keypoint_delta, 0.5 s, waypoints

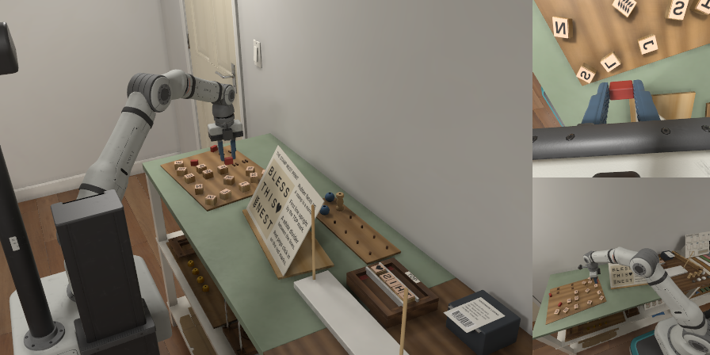R -176 812 1740, 0 100 0, 96 0 28, 29. Base. Camera 978, -2 46 89, 100 5 0

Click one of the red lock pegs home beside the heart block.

R621405381529501507474501492 B500500500
